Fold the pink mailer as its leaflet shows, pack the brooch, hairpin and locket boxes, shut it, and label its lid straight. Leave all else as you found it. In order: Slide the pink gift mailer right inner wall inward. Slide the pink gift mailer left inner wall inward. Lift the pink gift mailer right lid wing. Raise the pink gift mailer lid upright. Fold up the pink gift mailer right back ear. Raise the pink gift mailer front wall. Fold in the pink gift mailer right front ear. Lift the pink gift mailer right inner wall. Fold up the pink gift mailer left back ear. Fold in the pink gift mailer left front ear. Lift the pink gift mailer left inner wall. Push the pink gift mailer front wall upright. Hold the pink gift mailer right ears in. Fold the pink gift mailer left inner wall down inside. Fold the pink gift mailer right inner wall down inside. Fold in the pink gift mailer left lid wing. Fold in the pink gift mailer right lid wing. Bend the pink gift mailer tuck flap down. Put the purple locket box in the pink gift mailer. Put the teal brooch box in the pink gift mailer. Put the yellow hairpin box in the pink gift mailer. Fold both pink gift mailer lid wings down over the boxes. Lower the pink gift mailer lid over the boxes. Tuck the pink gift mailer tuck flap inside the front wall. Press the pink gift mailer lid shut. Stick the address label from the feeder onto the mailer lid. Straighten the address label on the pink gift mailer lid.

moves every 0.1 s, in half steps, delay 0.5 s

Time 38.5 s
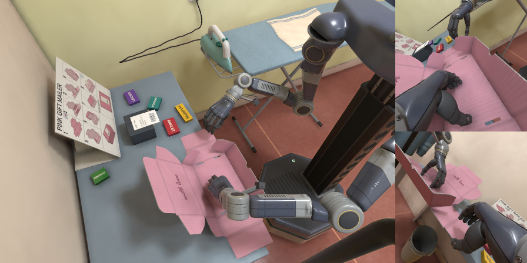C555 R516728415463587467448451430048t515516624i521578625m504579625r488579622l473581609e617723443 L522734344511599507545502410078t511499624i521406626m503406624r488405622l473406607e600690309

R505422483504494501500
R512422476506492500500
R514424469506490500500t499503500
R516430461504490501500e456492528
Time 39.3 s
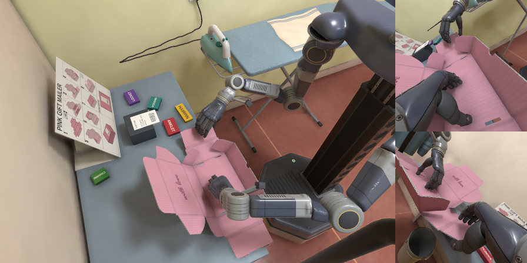C555 R508723409465588468451453426051t516513624i521578625m504579625r488579622l473581609e605722451 L522734344511599507545502410078t511499624i521406626m503407624r488405622l473406607e600690309

R530478425504492499500
R530488424503494499500
R530500424501496496500t502503499
R529512427499500496500
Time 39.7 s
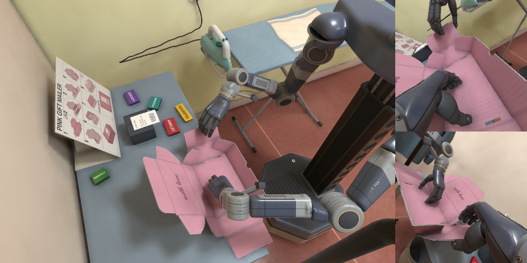C555 R513708396468590469457457420049t514515625i521578625m504579625r488579622l473581609e593720456 L522734344511599507545502410078t511499624i521406626m503407624r488405622l473406607e601690309

R526526431496506492500
R522532438493510487500t506506500
R515524461t506507501i500498500m500499500
R506512487497502497500t505502501i500500501m500499500
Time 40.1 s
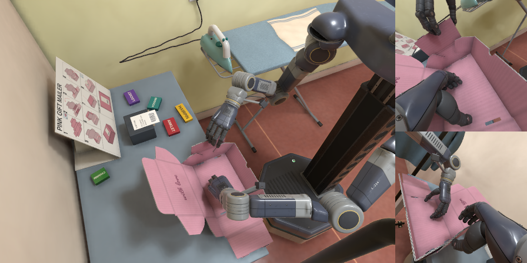C555 R520704380471591470462460417050t512514625i521578625m504579625r488579622l473581609e586718455 L522734344511599507545502410078t511499624i521406626m503407624r488405622l473406607e601690309

R501504498t504500501i500501500m499500500
Ri500501500m500501500
Rt505499500
R498500506t505499500
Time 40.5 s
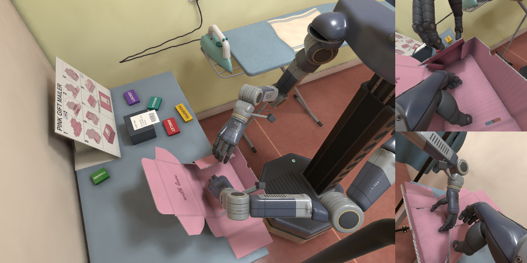C555 R525709366476592469456461419048t512516624i521578625m504579625r488579622l473581609e587719451 L522734344511599507545502410078t511499624i521406626m503407624r488405622l473406607e601690309

R488490532t505498500
R474478563
R469476578t501497500
R468478580t500497500e490494526
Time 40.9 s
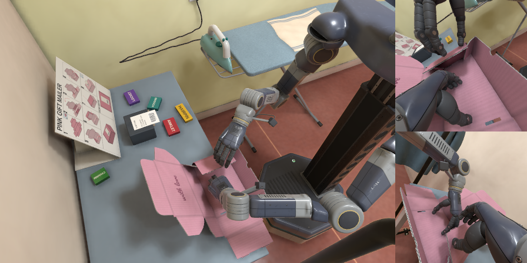C555 R525709366476592468455461420047t513517625i521578625m504579625r488579622l473581609e587719451 L522734344511599507545502410078t511499624i521406626m503407624r488405622l473406607e601690309

R470474576t498499500m500499500
R471468571t497500500
R479446552t497501500i500499500
R488432532
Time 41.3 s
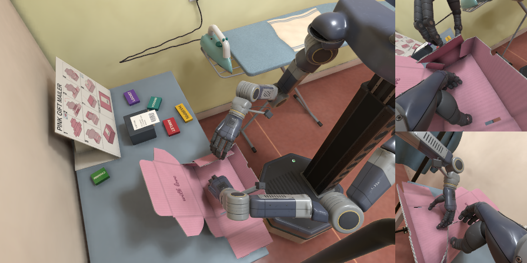C555 R521706375476592468455461420048t518516624i521578625m504579625r488579622l473581609e587719452 L522734344511599507545502410078t511499624i521406626m503406624r488405622l473406607e600690309

R494454513
R499484502
hold
hold
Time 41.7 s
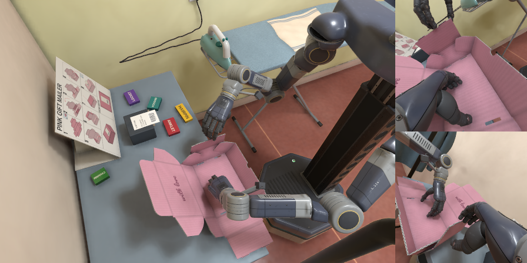C555 R515699391476592468455460420049t516514624i521579626m504578625r488579622l473581609e584717458 L522734344511599507545502410078t511499624i521406626m503407624r488405622l473406607e601690309

R492494458509492497500t500496500i500504500m500505500r500504500l500504500 L513496498
R488490419519484493500t500489500i500511500m500511500r500511500l500508500 L514466496
R488502410523480493500 L506440495t501501500m501500501
R496522421521480492500 L506430494501498498500t501496500i500502499m500504500r500504500l500504502
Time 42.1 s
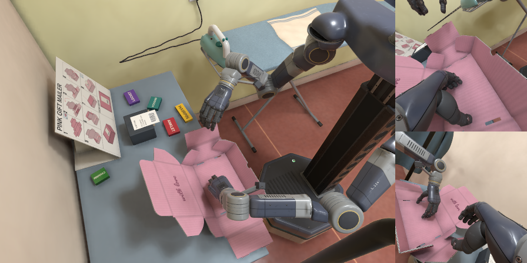C555 R514691394476592468455461420048t515515624i521578626m504578625r488579622l473581609e576713461 L522734344511599507545502410078t511499624i521406626m503407624r488405622l473406607e601690309

R501548435521480492500m500502500 L514442483498486499500t500495500i500510500m500505500r500510500l500505502
R504570449521480492500e480482477 L518458468494470498500t500495500i500509500m500505500r500505500
R505582464519480493500 L519464460494464498500t500495500i500505500m500505500r500505500l500504501
R507588479519482493500 L516466461494464498500t500495500i500502500m500505500
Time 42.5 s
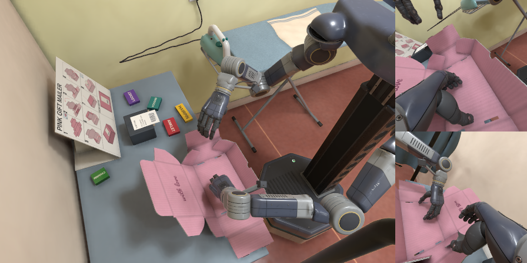C555 R512691383482595475461470413063t515508624i521586626m504586625r488586622l473588609e567707459 L523730343513599507544501410079t515500624i521406626m504406625r488405622l473406607e601690308

R508590488519484493500 L516466463495464496500t500491500i500504500m500502500
R506590495516486495500 L516466463495464496500t500498500i500501500m500502500r500501500e524496476
R504592499509490497500 L516466463494464498500i500499500e522494476
R504586501 L515466465494464498500
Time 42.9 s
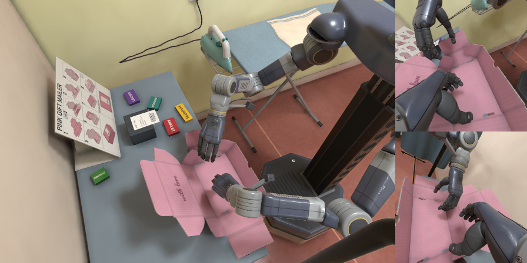C555 R512703370491599490474488404070t515504624i521589626m504589625r488590622l473589609e557700452 L526718338513599507558498418067t515495624i521415626m504411625r488412622l473411609e604689303

R503560503 L513468466494464498500
R501530503 L508472467494464498500
R502518501 L502480467495464494500
R501522503 L496488467496464492500
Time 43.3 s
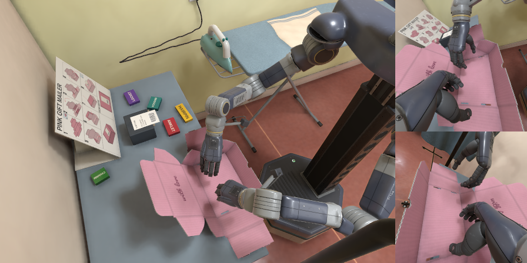C555 R513726368497600503486503401070t515504624i521589626m504589625r488590622l473589609e559702449 L529710328513599506580494441059t515490624i521417626m504415625r488415622l473413610e611689297

R501522503 L486498466497466489500
L475506465500466487500
L469512465502466486500
L470512463502466486500
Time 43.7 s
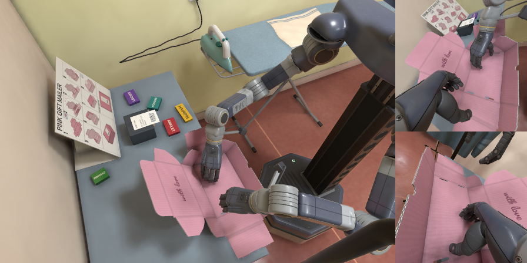C555 R513734368496600502486502401070t515504624i521589625m504589625r488590622l473589609e562705449 L531704321513599506592490462060t515490624i521416626m504415625r488415622l473413610e614688294

Ri500502500m500501500 L469514465500466487500
L467514465500466487500
Rt500501500 L467514465500466487500e468468507
L468518467502468488500e470468507
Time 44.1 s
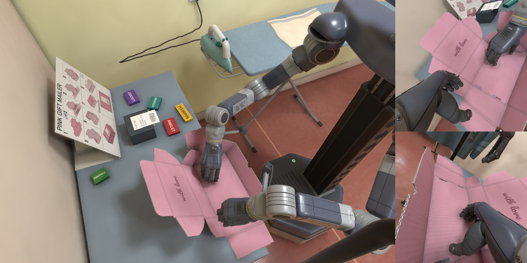C555 R513734368496600500486500401070t515504624i521588625m504589625r488590622l473589609e563706450 L528704314519598510598482489060t515490624i521416626m504415625r488415622l473413610e611685294

Ri499502501m500502501 L477536468500480494500
L486556471499494497500
Ri499503501 L489568482499500497500
L487568496499500496500
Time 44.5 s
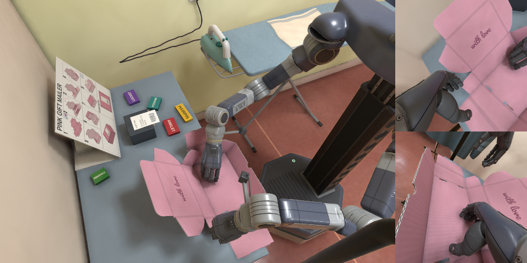C555 R513734368496600500486500401070t515504624i521588625m504589625r488590622l473589609e563706450 L521707306526595517595471514060t515490624i521416626m504415625r488415622l473413610e605680295

L487558521499498491500
L493546544495496488500
L517528545496498492500
Ri499504499 L546512533500498500500
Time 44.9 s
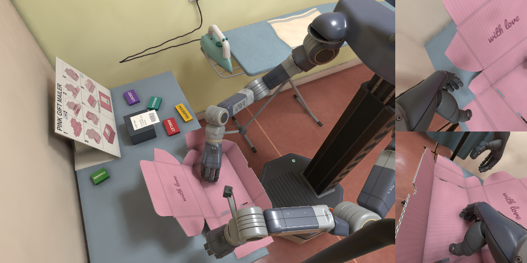C555 R513734368496600500486499401070t515504624i521588626m504589625r488590622l473589609e563706450 L516716299529593521591466526060t515490624i521416626m504415625r488415622l473413610e601677297

Rm499501500 L554502521509496511500
L551496518517496520500e576556478
Ri499504500 L546496521519494525500i500501500
Rm500501500 L540496525520494529500
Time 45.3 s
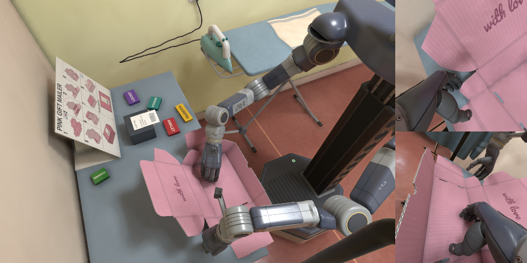C555 R513734368496600499486499401070t515504624i521588626m504590626r488590622l473589609e564706450 L515728305535591520588460528060t515490624i521416626m504415625r488415622l473413610e597679303

L532496531520494531500
Rt500501501i500505500 L525498535516494530500i500503500
L518500543507494532500
L507502550498494533500i500504500
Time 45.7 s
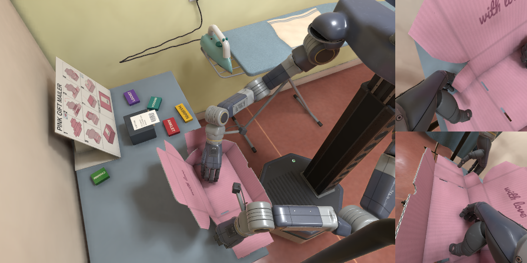C555 R513734368496600500486500401070t515504624i521588625m504590625r488590622l473589609e563706450 L527728311521593529591470528061t515490624i521414626m504415625r488415622l473413610e615694299

Rm500500501 L493502556494494532500
Rt500499500i500503500l500502500 L481502555492494527500
Rt500505500i500497500m500498500 L485502535495496517500
Rt500513500i500493501m500496500 L494500511498500506500
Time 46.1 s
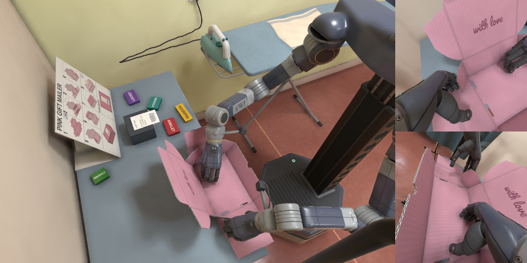C555 R513734368496600500486500401070t515504625i521589625m504590625r488590622l473589609e563706450 L531727318500592540595487530061t515490624i521414625m504415625r488415622l473413610e627705303

Rt501519499i500490500m500494500 L498502499
Rt501516499i500492500m500495500 Li500499500
Rt501507499i500496500m500499500 L497502503499500502500
R503522505t501501500i500498500m500502500 L478506518496496511500i500498500
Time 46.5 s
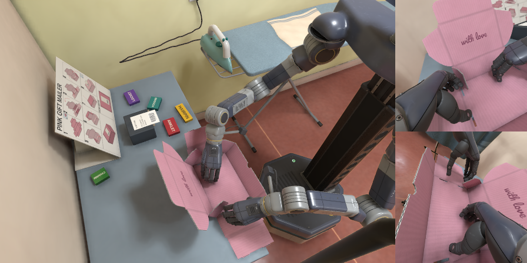C555 R513734368496600501486500401070t515504625i521588625m504590625r488590622l473591609e563706450 L529728329478591534593510534059t515491624i521418625m504415625r488415622l473413610e636715315

Rt500497500i500499500m500503500 L466510527491496520500e503510518
Rt500495500 L497496497493498515500i501497500e519510512
Rt500494500i500500501 L535474456498498506500
Rt500493500m500503500 L550460440
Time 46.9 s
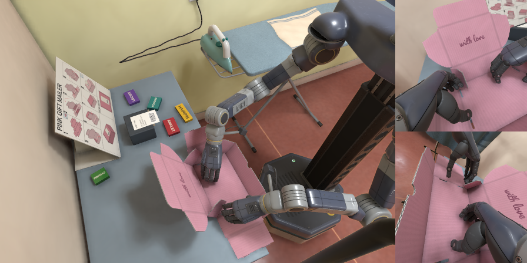C555 R513734368496600501486500401058t515513625i521587625m504585625r488590622l473591609e563706449 L528728330476591534593511534059t515491624i521418625m504415625r488415622l473413610e637715316

Ri500501500 L552450443
Rt500496500i500501500 L547442450i500501500
L546444454498500499500t500496500i500504500m500504500r500504500l500503500
L554482454491498503500t500495500i499505500m500505500r500505500e536508520
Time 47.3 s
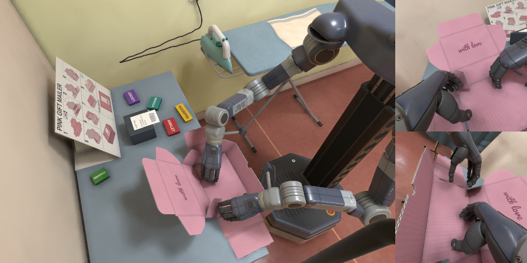C555 R513734368496600501486500401058t515514624i521587625m504586625r488590622l473591609e563706449 L526727330466589530591522536060t515491624i521416625m504415625r488415622l473413610e639717319

Rt500496501 L565522460484494505500t500495500i500505500m500505500r500505500l500503499e554526574
L564536482483494507500t500496500i500502500m500501500r500503500l500503499e547530616
Rt500496500 L555532505485494508500t501485498i500508499m500504499
L550530516486494506500t500496500i500503500m500502500
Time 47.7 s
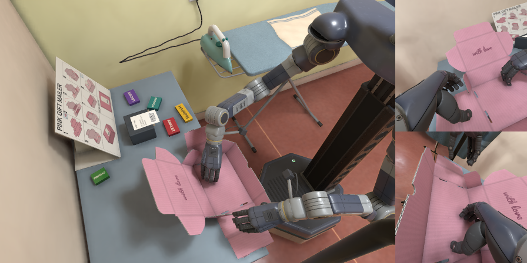C555 R513734368496600501486500401064t515510624i521587625m504589625r488590622l473591609e563706449 L537716318466589530590523536060t515491624i521415625m504416625r488415622l473414610e644717319

L547532523484494505500t500503500i500499500m500501500e487484682
Ri500502501 L547536530484494505500e502464660
L532540537484494505500i500498500m500499500e523454627
L491540548481492507500
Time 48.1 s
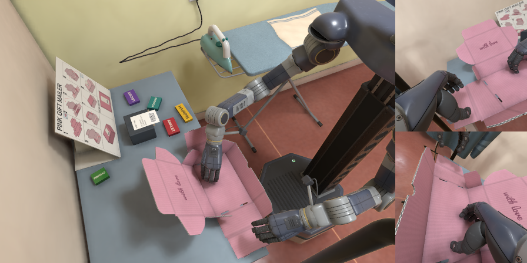C555 R513734368496600501486501401064t515510625i521587625m504589625r488590622l473591609e563706449 L551719311460590518588532537049t515484624i521421625m504420625r488420622l473419609e654722333

L456530547482498505500
L440504525487514500500
L441486502492528498500
L450484493495532496500
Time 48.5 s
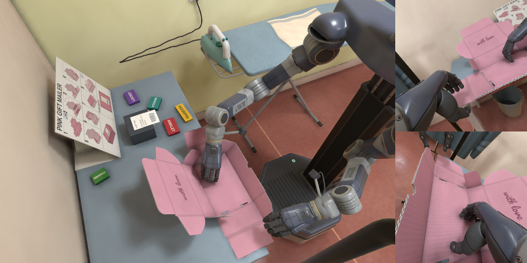C555 R513734368496600501486500401066t515508624i521588625m504589625r488590622l473591609e563706449 L561726316454589506584541537047t515484624i521422625m504422625r488421622l473419609e653719372

L459488496497534495500
L463492499497536495500
L463494503497536497500
L466494508498534499500t500498500e489490375
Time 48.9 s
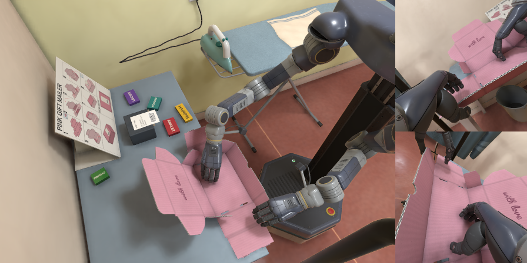C555 R513734368496600500486500401067t515507624i521588625m504589625r488590622l473591609e563706449 L551730323452588498584546528048t515485624i521422625m504422625r488421622l473419609e656715379

L471494514498534499500
L472494514496534499500t500497500
L469492524500534500500
L466490533504532499500
